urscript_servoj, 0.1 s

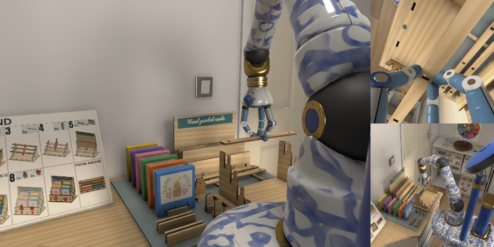R joints 24 31 -8 95 1 59 -31, 464 -244 191, -8 -2 -100, 100 1 -8, 15, tips 0 -26 147, 7 7 143, -9 6 143. Torso joints 586. Base. Camera -114 326 382, 86 -47 -19, -48 -88 -1
servoj([0.4142, 0.5341, -0.1331, 1.6525, 0.0115, 1.0212, -0.5466])
rq_move(228)
set_thumb([0.000, -0.026, 0.147])
set_index([0.007, 0.007, 0.143])
set_middle([-0.009, 0.006, 0.143])
set_torso([0.586])
set_base([0.000, 0.000, 0.0000])

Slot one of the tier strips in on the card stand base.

servoj([0.4311, 0.4754, -0.1463, 1.8067, -0.0043, 0.9425, -0.5702])
rq_move(255)
set_thumb([0.000, -0.006, 0.138])
set_index([0.009, -0.007, 0.140])
set_middle([-0.013, -0.003, 0.142])
